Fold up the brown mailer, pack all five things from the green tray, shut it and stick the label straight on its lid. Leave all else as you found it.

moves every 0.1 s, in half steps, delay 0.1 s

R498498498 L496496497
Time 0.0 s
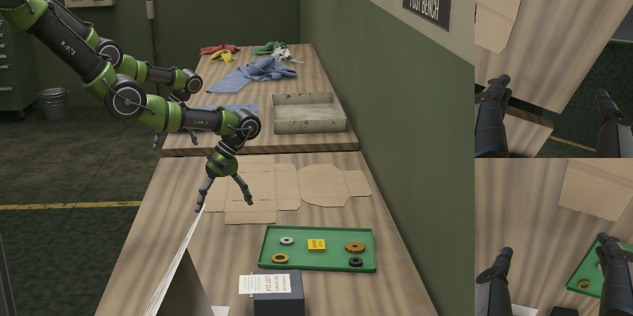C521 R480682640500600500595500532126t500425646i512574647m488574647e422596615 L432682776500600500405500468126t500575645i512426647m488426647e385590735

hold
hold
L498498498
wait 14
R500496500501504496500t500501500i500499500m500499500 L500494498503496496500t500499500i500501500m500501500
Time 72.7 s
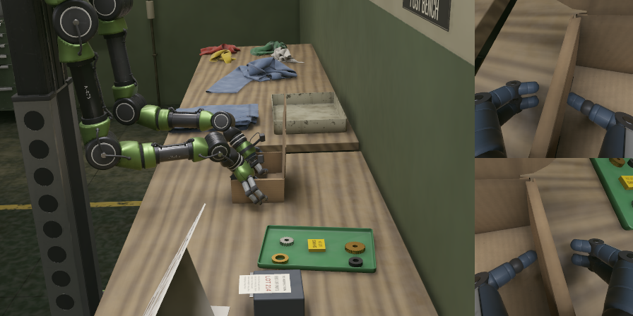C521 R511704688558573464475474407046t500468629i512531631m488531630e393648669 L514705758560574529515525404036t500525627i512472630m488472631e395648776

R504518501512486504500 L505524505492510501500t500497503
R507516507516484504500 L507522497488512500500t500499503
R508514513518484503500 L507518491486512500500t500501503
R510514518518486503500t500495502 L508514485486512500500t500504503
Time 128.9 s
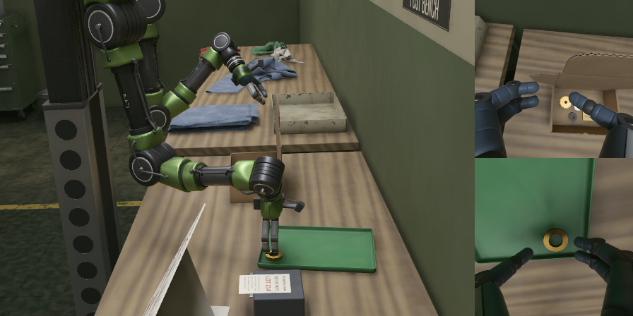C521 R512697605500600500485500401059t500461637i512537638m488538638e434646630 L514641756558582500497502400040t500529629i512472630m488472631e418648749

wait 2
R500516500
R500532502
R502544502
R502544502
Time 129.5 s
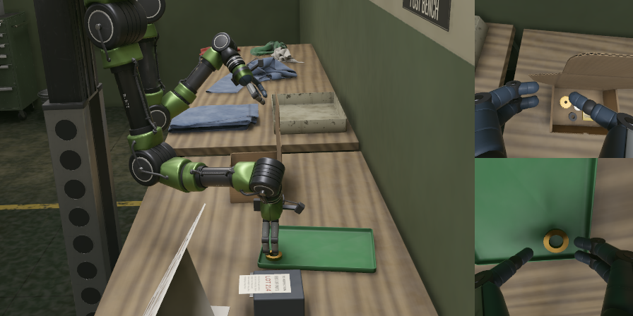C521 R512699605500600500485500401059t500461637i512537638m488538638e434646630 L514641756558582500497502400040t500529629i512472630m488472631e418648749

R500532500
R500520500
hold
Rt500501500
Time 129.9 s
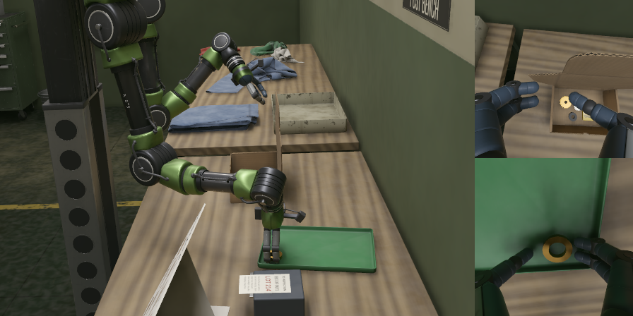C521 R513704605500600500485500401059t500461637i512537638m488538638e435646630 L514641756558581500497502400040t500529629i512472630m488472631e418648749

Rm500499500
Ri500501500
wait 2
R498510500t500509493i500492493m500491493
R498516500t500513493i500488493m500487493
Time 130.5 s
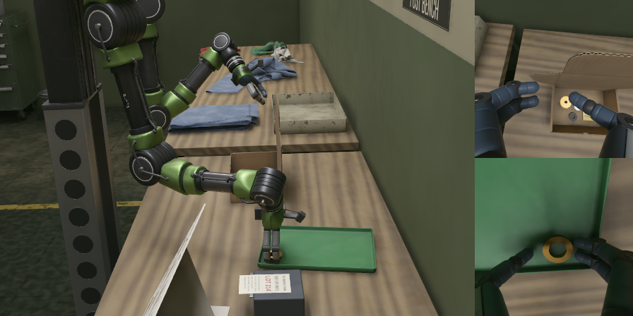C521 R513704605500600500486500401059t500461637i512537638m488538638e435646630 L514641756558582500497502400040t500529629i512472630m488472631e418648749

R498518500t500512494i500489494m500488494
R498514500t500509498i500504501m500491498
R496510499t500501500i500499499m500499499
Rt500506498i500494498m500496498
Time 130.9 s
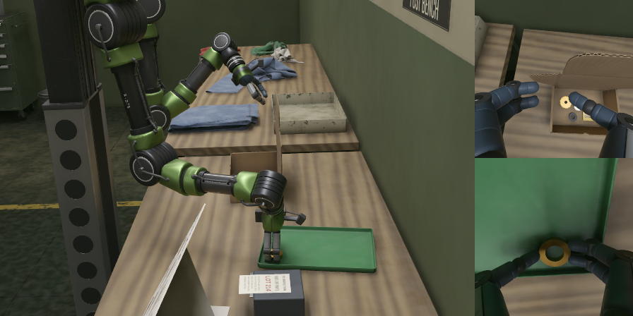C521 R513706606500600500485500401038t500472629i512528631m488527631e435646630 L514641756558582500497502400040t500529629i512472630m488472631e418648749

Rt500511495i500488496m500491496
Rt500516492i500487495m500487495
Rt500515493
hold
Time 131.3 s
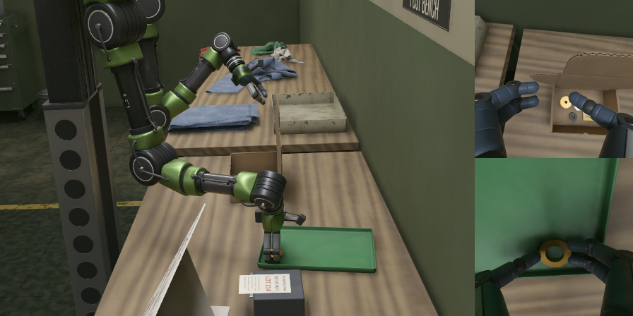C521 R513707606500600500485500401035t500474628i512526630m488526630e435646630 L514641756558582500497502400040t500529629i512472630m488472631e418648749

hold
R496486497t500514494
R496462499
R496426512500502500500
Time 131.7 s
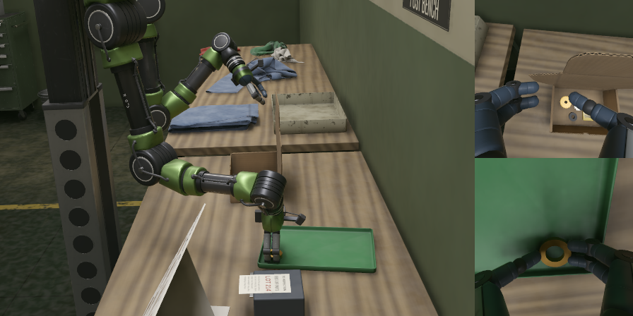C521 R513706605500600500485500401035t500474628i512526630m488526630e435646630 L514641756558582500497502400040t500529629i512472630m488472631e418648749

R497402536500504498500
R494412582499508496500
R490438626499512494500t500508498i500492498m500492498
R488462656497516492500t500492507i500504504m500504504
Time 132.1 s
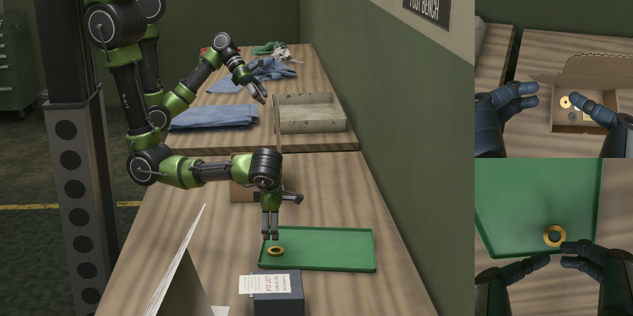C521 R512693612502600499483500402011t500487622i512516626m488515626e432647632 L514641756558582500497502400040t500529629i512472630m488472631e418648749

R488474644499514490500
R490484596499510492500
hold
hold
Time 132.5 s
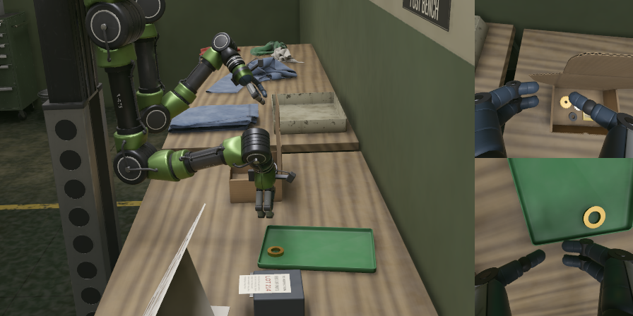C521 R511688633506600497476499403023t500479629i512520630m488519630e422648638 L514641756558582500497502400040t500529629i512472630m488472631e418648749

hold
Rm500501500
R499500494500500500500t500494500i500506500m500507500
R501506480500500502500t500486504i500514504m500515504
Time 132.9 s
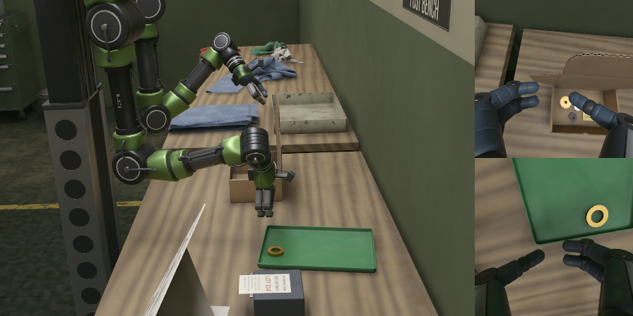C521 R511688634506600498475499403024t500479629i512520630m488520630e421648639 L514641756558582500497502400040t500529629i512472630m488472631e418648749

R503512462502498502500t500485506i500515506m500516506
R505518448501498504500
R506520442501498504500m500505503
R506520442501498504500i500502501
